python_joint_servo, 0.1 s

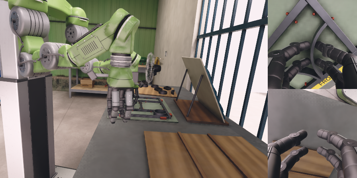R joints 23 7 87 21 115 154 -26, 522 -384 126, 0 0 -100, -47 88 0, 17, tips 18 -16 147, 18 17 147, -18 16 146, -18 -16 146. L joints -17 -22 89 41 55 -138 124, 470 68 25, 0 -4 -100, -59 -81 4, 7, tips 18 12 145, 18 -11 145, -18 -11 146, -18 13 145. Torso joints 678. Base. Camera 639 -847 314, -16 97 -21, 98 17 7
right.servo_j([0.401, 0.122, 1.511, 0.371, 2.011, 2.680, -0.447])
right.gripper.move(0.017)
right.move_thumb(0.018, -0.016, 0.147)
right.move_index(0.018, 0.017, 0.147)
right.move_middle(-0.018, 0.016, 0.146)
right.move_ring(-0.018, -0.016, 0.146)
left.servo_j([-0.296, -0.386, 1.559, 0.716, 0.953, -2.400, 2.163])
left.gripper.move(0.007)
left.move_thumb(0.018, 0.012, 0.145)
left.move_index(0.018, -0.011, 0.145)
left.move_middle(-0.018, -0.011, 0.146)
left.move_ring(-0.018, 0.013, 0.145)
torso.move(0.678)
base.move(0.000, 0.000, 0.000)

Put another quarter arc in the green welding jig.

right.move_middle(-0.018, 0.016, 0.147)
right.move_ring(-0.018, -0.017, 0.147)
left.gripper.move(0.011)
left.move_thumb(0.018, 0.014, 0.147)
left.move_index(0.018, -0.014, 0.147)
left.move_middle(-0.018, -0.014, 0.147)
left.move_ring(-0.018, 0.014, 0.146)
